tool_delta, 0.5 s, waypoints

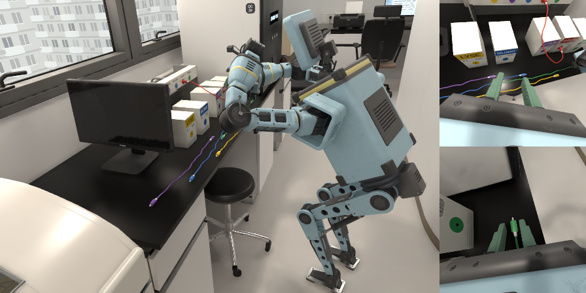R 159 617 1848, 21 76 62, 94 2 -35, 29. L 24 386 1379, -47 75 47, 71 0 70, 38. Base. Camera 1504, -3 45 89, 100 6 0

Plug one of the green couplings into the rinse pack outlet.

R503500502499500501500 B500500500
